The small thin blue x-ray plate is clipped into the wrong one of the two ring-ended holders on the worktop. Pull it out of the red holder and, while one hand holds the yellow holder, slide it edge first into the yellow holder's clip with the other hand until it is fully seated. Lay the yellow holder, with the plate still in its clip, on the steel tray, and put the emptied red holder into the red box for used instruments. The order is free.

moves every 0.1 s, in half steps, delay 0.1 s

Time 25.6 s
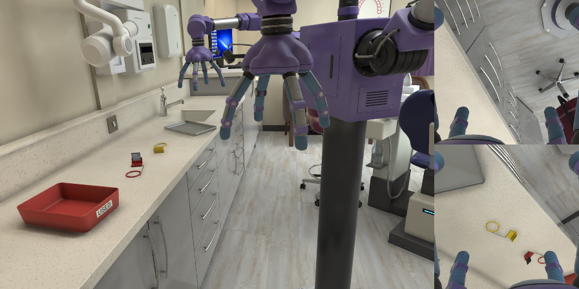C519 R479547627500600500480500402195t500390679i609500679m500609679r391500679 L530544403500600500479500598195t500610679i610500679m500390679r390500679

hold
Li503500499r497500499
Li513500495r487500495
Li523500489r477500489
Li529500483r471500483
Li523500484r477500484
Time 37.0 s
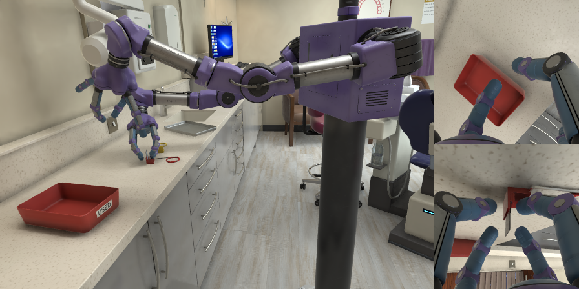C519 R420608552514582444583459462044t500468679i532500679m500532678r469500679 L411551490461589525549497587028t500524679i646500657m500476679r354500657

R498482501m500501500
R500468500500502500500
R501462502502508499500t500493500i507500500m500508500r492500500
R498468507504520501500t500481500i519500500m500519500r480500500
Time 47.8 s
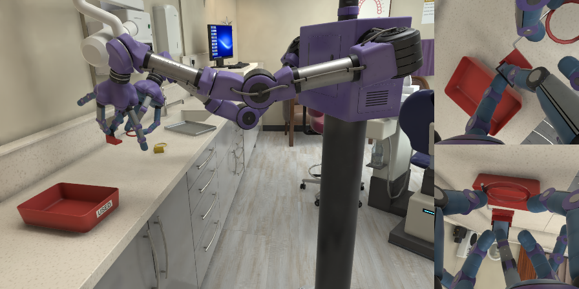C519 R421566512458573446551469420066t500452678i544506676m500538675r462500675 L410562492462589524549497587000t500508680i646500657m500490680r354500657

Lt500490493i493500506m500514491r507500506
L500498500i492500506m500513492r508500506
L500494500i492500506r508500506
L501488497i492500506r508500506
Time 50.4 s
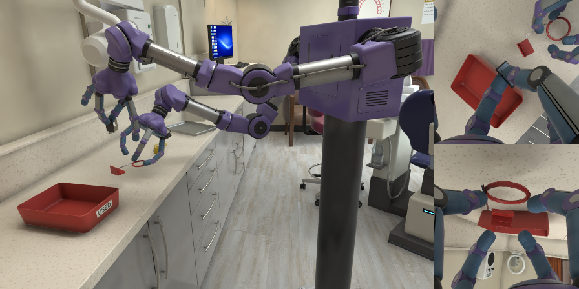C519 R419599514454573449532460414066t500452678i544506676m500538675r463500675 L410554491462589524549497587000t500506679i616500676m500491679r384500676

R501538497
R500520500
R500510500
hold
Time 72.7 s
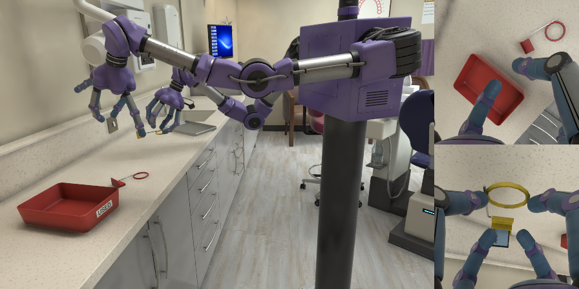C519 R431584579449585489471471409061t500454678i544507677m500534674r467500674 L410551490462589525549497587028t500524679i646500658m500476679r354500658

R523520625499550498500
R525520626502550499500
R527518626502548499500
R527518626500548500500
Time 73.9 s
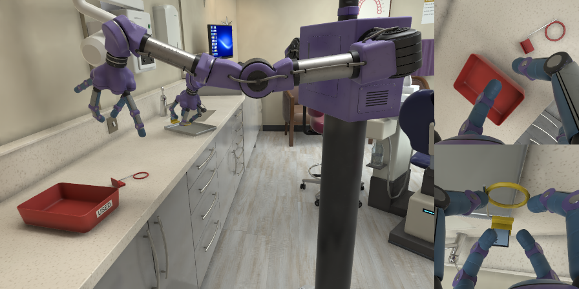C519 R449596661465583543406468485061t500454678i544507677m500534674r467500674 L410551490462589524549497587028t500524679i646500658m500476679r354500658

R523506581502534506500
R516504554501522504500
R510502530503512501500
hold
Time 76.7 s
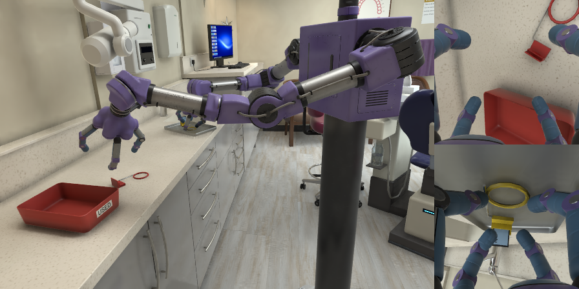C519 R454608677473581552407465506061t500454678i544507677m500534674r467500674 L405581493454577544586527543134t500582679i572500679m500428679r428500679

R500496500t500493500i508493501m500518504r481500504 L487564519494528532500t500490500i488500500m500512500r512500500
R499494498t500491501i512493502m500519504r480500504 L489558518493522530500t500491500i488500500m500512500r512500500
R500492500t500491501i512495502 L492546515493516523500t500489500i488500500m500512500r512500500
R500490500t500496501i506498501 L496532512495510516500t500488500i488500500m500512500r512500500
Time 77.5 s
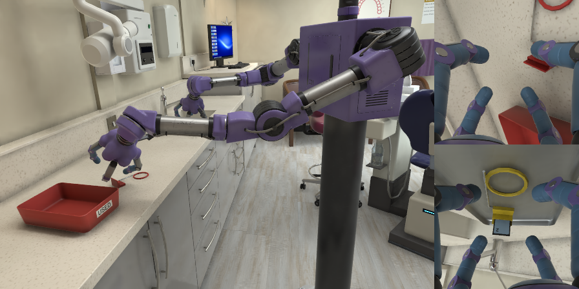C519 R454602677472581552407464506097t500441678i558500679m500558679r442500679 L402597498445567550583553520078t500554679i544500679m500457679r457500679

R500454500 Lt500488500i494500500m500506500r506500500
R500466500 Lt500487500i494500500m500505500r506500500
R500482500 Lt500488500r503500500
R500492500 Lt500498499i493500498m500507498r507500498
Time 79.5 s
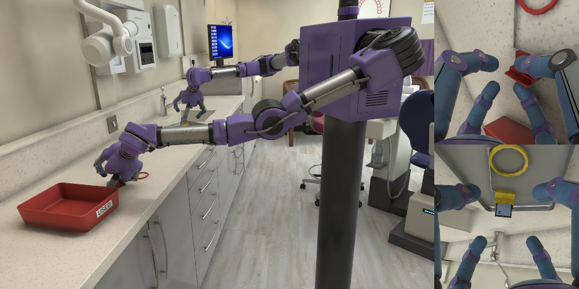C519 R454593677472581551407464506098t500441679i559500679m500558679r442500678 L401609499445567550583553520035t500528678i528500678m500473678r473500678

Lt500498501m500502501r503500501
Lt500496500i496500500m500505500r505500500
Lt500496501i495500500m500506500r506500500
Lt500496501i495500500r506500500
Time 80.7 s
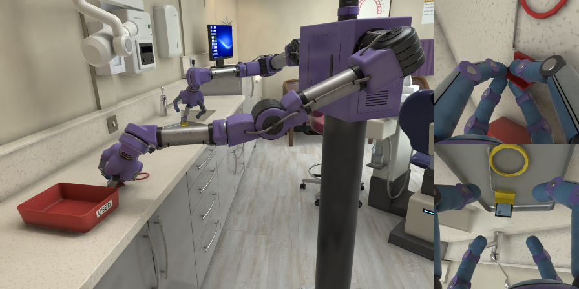C519 R454593677472581551407464506098t500441679i559500679m500558679r442500678 L401609499445567550583553520011t500520679i513500679m500489680r482500680

Li494499499
Lt500497499i496499498m501505498r505500498
Lt500493496i492500494m500512494r511500494
Lt500492496i490500493m500514493r513500493
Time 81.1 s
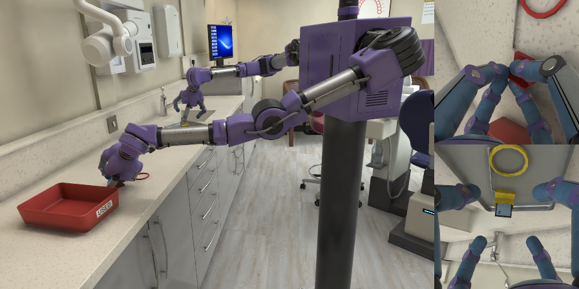C519 R454593677472581551407464506098t500441679i559500679m500558679r442500678 L401609499445567550583553520010t500519679i509500679m500489679r483500679

Li492500494
L502500499t500494497i492499495m501512493r511501494
L500496500t500493497i490499494m501513492r513501493
L500488500t500492496i489499493m501515491r514501492
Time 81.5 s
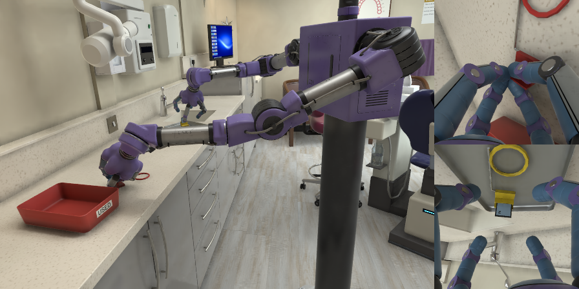C519 R454593677472581551407464506098t500441679i559500679m500558679r442500678 L401609499445567550583552520004t500516677i506501676m499492678r485499678

L500480500t500494497i491499494m501513492r512500493
L500468500i490499494m501514492r512500493
L500456500t500503502i500498503m501502501r498500502
L498450501r497500502
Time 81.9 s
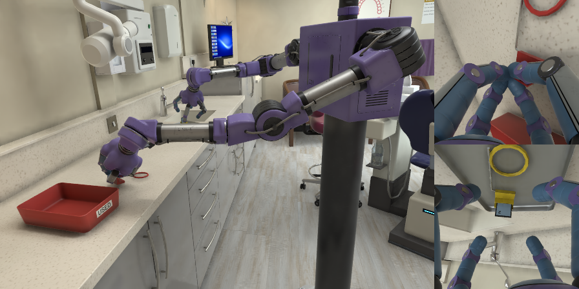C519 R454593677472581551407464506098t500441679i559500679m500558679r442500678 L401604499445567550583553520005t500515677i506502676m499491679r487501677

L500454500t500499499i500498499m501506496r501499499
L500464500t500491496i491498493m501515491r511499494
L500476500t500494500i498498500m502505498r505499500
Lt500496501r502499501
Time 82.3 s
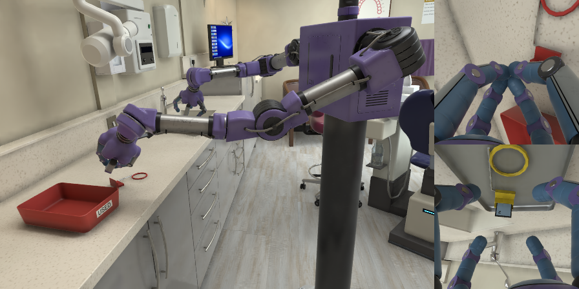C519 R454593677472581551407464506098t500441679i559500679m500558679r442500678 L401595499445567550583553521006t500516678i507502677m499490680r488501677

Lt500495500r502499501
L500500500t500493499r505499500
Lt500492499
Lt500492498r506500499
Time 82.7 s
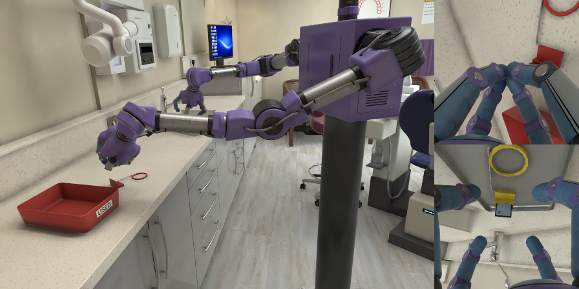C519 R454593677472581551407464506098t500441679i559500679m500558679r442500678 L401594499445567550583553520006t500514681i508500680m499487682r488500680

Lt500493496i492500496m501512494r507500496
Lt500493496i493501496r507500496
Lt500493496m500512494r507500496
hold
Lt500497497i498502497m500507495r503500497
Lt500507498i509502498m500496496r493500498
Lt500515500i520502500m500483499r485500499
Lt500514499i519501500m500485498r484500500
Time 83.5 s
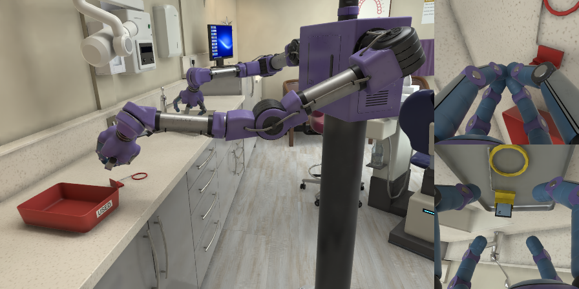C519 R454593677472581551407464506098t500441679i559500679m500558679r442500678 L401594499445567550583553520007t500514680i509500679m499487681r489500679

Li513500501r488500501
Lt500503499m500496499
hold
hold
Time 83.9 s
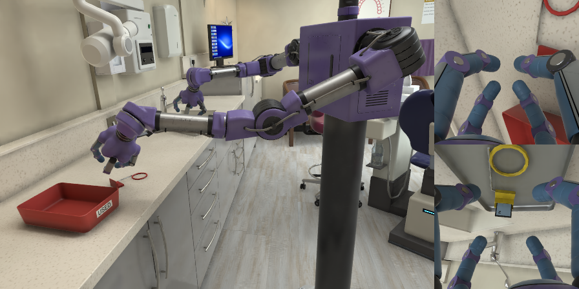C519 R454593677472581551407464506098t500441679i559500679m500558679r442500678 L401594499445567550583553520035t500528679i527501679m499473679r473500679

L498506501t500499500i500499500m501501500
L494514500
L490528501
L486542503
L490546501
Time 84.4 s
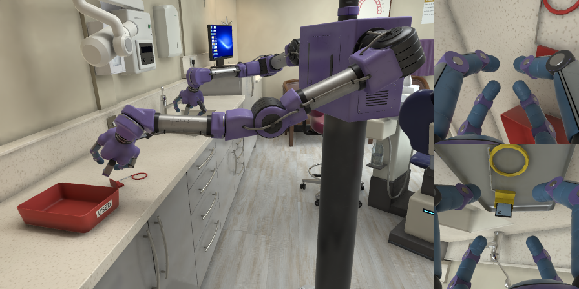C519 R454593677472581551407464506098t500441679i559500679m500558679r442500678 L400597499445567550583552520034t500527679i527500679m500473679r473500679

L496544499
L499538498
L499530498
L498518501
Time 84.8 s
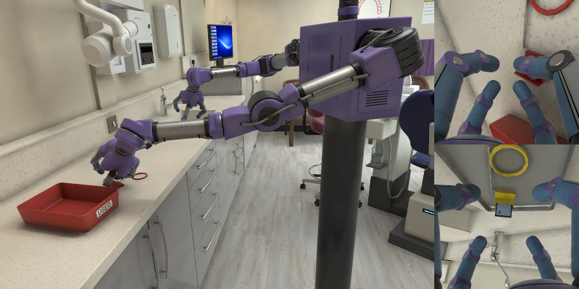C519 R454593677472581551407464506098t500441679i559500679m500558679r442500678 L399607499445567550583552520033t500527679i527500679m500473679r473500679

L500512500t500498500i497500500m500502500r503500500
L500508500t500497499i496500498m500504498r504500498
L500508500t500494498i490500496m500509496r509500496
L500506500t500492496i486500493m500514493r513500493
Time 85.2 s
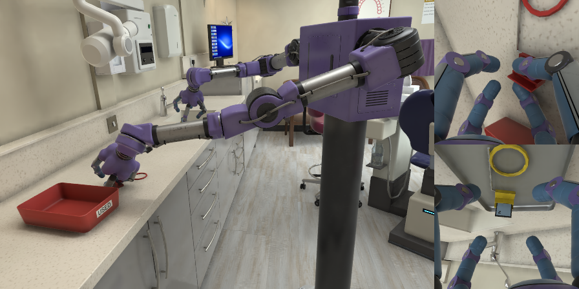C519 R454593677472581551407464506098t500441679i559500679m500558679r442500678 L398609499445567550583553520029t500524678i525500679m500475679r475500679

L500506500t500492496i487500493m500513493r513500493
Lt500495498i493500497m500508497r508500497
L499502498m500502500r504501499
Lr505502498
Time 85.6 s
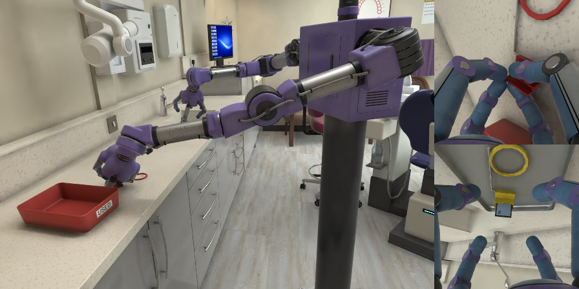C519 R454593677472581551407464506098t500441679i559500679m500558679r442500678 L398611499445567550583553520010t500517675i512500672m500487672r484499674

L500500500t500496498i498500499m500503499r506503497
Li497500499m500504498r507503497
hold
L500496500t500495498i497499499m500504498r507503497
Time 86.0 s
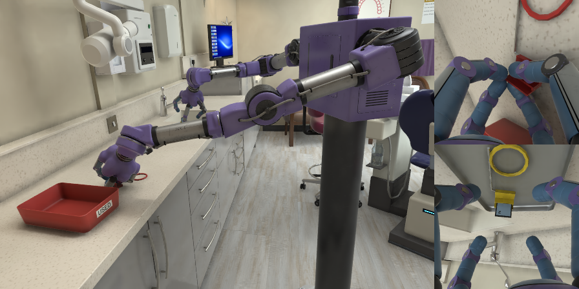C519 R454593677472581551407464506098t500441679i559500679m500558679r442500678 L398611499445567550583553520010t500517676i512501673m500487673r484499675

L500490500i497499499m500505498r508503496
L500482500
L500470500t500494497i496499498m500505498r508504496
L498456501
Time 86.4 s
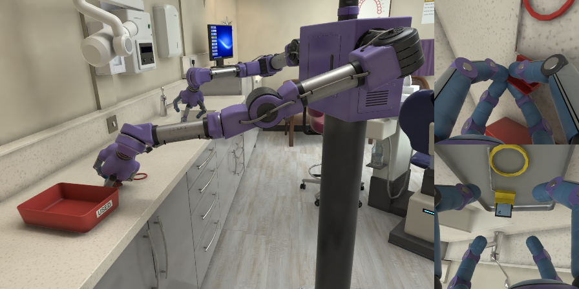C519 R454593677472581551407464506098t500441679i559500679m500558679r442500678 L398609499445567550583552520009t500517676i510501673m500488673r485499675

L501452502
L500450500
L500460500
L500472500t500496498i502500501m499500500r504505498
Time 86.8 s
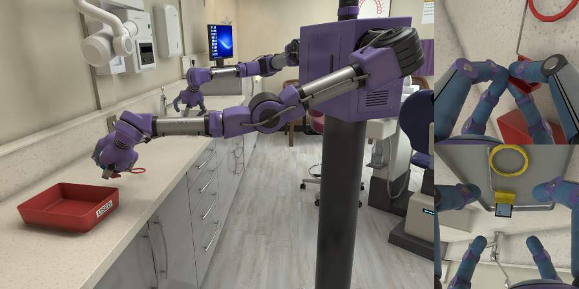C519 R454593677472581551407464506098t500441679i559500679m500558679r442500678 L398599499445567550583553520008t500517676i509500672m500489673r485499675

L501486502i503500502r503505499
hold
Li501500500
Lt500495498i499500500r505505498
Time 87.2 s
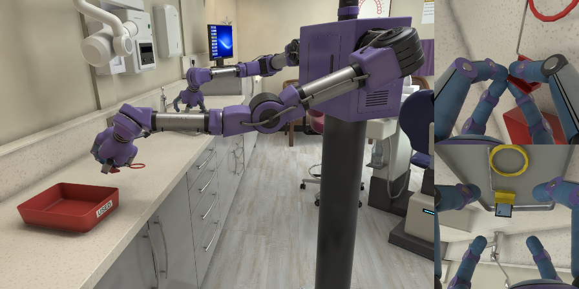C519 R454593677472581551407464506098t500441679i559500679m500558679r442500678 L398595499445567550583553520009t500518677i511500674m500489673r484499676

hold
L498498494500498500500t500494497i498499499m500502499r506505497
L492496484500492500500t500493497i497499499m501503499
L484494465500482500500r506505497
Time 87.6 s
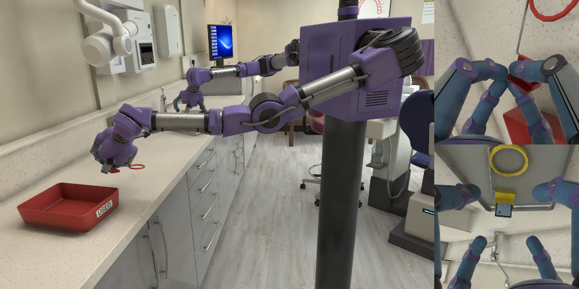C519 R454593677472581551407464506098t500441679i559500679m500558679r442500678 L398595499445567550582553521010t500518677i511501674m499489673r485500676

L474488441500468500500m500503499
L466482417501454502500
L461476395499446504500t500492495i497500498m500504498r508505495
L463476382498440507500t500491494i496500497m500505497r510505494
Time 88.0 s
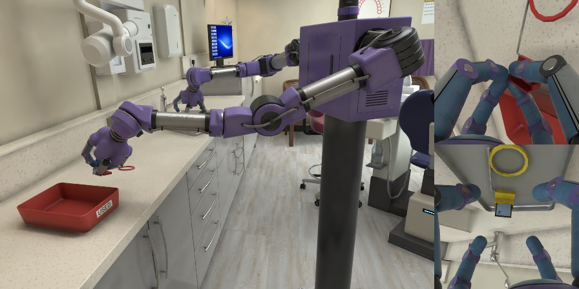C519 R454593677472581551407464506098t500441679i559500679m500558679r442500678 L393593487435567537576553538008t500518678i510500674m500490674r485499676

L467474376497438509500
L472474379497440511500t500491495i497500498r509506495
L477474379496444514500m499504498
L484482389494450515500
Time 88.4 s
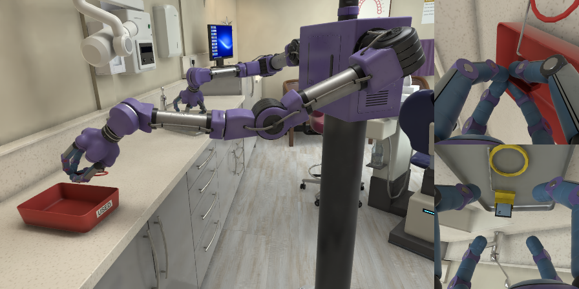C519 R454593677472581551407464506098t500441679i559500679m500558679r442500678 L385587460423563506551556565007t500518677i509500673m500490673r485499675

L492500412494462513500
L495520441495474510500
L498544469496484506500i498501499
L500558487
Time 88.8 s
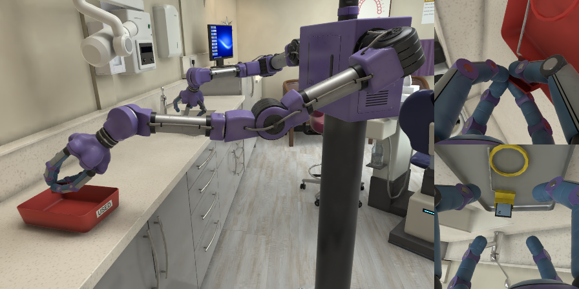C519 R454593677472581551407464506098t500441679i559500679m500558679r442500678 L383586440419556482526561574007t500518677i509500673m500490673r485499676

L501562497
L502554499i501500501m500503498r509506495
L501540502i497499498m500504497r511506493
L501526502m501505497
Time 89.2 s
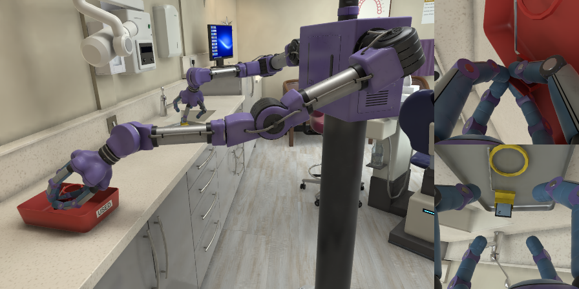C519 R454593677472581551407464506098t500441679i559500679m500558679r442500678 L383598439419555479523563574007t500516677i508501672m499490674r483500677

L500516500t500493496r513505492
Lr514505492
L500502500
hold
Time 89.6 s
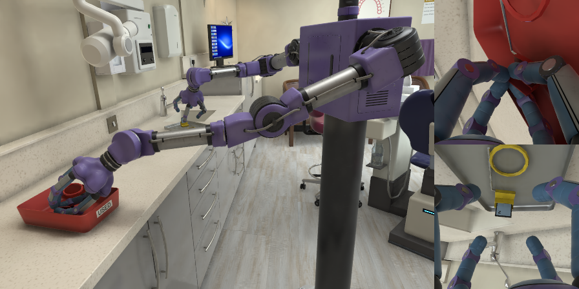C519 R454593677472581551407464506098t500441679i559500679m500558679r442500678 L383602439419555479523562575006t500515676i508502672m498490674r482500677

hold
Lt500494497r515505491
Lt500495498i498499499m502504498r513504493
Lt500498499i499499499m501502499r506502497
Lt500501500i501500500m500499500r499500500
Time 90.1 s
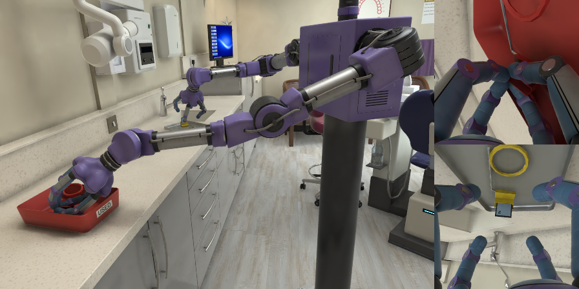C519 R454593677472581551407464506098t500441679i559500679m500558679r442500678 L383602439419555479523562575006t500515677i508501672m498490674r482500677

L500498500t500503500i503500500m500497500r497500500
Lt500504500i504500500m500496500r497500500
Li503500500
Lr499500499
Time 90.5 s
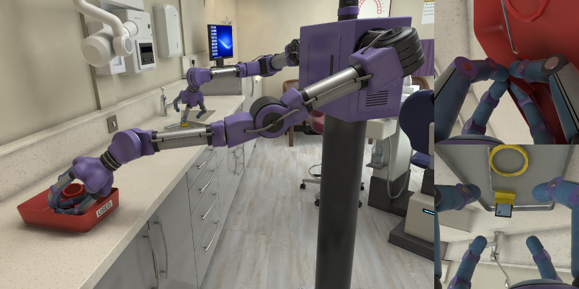C519 R454593677472581551407464506098t500441679i559500679m500558679r442500678 L383602439419555479523563574013t500519677i511502672m498486674r478500678

Lt500501500i503500502m501497501
Lt500505501i510499504m501491503r496500501
L499498498t500507502i512499505m502490504r495500502
L499494498i511499504m501491503
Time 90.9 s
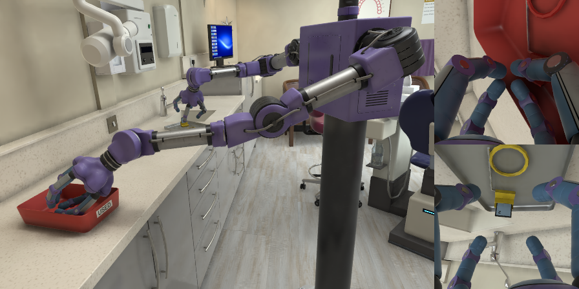C519 R454593677472581551407464506098t500441679i559500679m500558679r442500678 L383602439419555479523563574022t500522677i517501675m499481676r476500678

L500490500i507499503m501494502
L500484500t500502501i504499502r498500500
L500472500i503500501
L500456500m500499501
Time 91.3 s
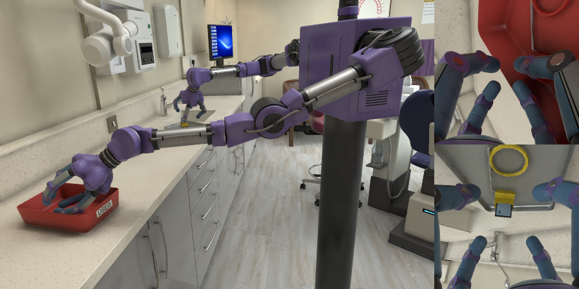C519 R454593677472581551407464506098t500441679i559500679m500558679r442500678 L383599439419555479523563574034t500527679i526500678m500473678r473500679

L501442502
L500432500
L502430499
L505430503t500503500i503500500m500496500r497500500
